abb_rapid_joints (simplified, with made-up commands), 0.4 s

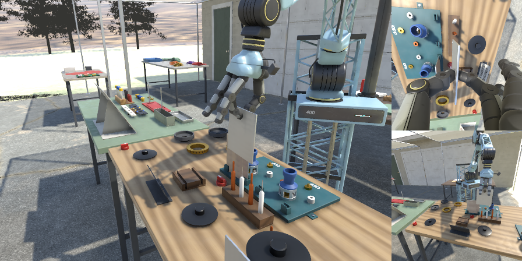R joints -4 26 -33 97 12 54 11, 690 -265 1150, 8 -11 -99, 73 -67 13, 0, tips 0 -13 173, 30 94 176, 0 7 174, -30 101 175. Torso joints 534. Base. Camera 1430 -121 1362, -88 -34 -33, -36 93 -3
MoveAbsJ [-3.7,25.7,-32.7,97.5,11.8,54.2,11.0], v10, fine, tool0;
g_MoveTo 0.0;
Set_thumb [0.0,-12.7,173.0];
Set_index [30.3,94.5,176.5];
Set_middle [0.0,7.0,174.3];
Set_ring [-30.3,100.9,174.6];
Set_torso [533.8];
Set_base [0.0,0.0,0.0];

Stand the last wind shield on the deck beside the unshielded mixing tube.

MoveAbsJ [-11.1,27.5,-30.7,103.0,10.9,48.1,18.6], v300, fine, tool0;
Set_thumb [0.0,21.7,150.7];
Set_index [30.3,94.3,176.6];
Set_middle [0.0,-43.0,133.4];
Set_ring [-30.3,107.4,170.0];
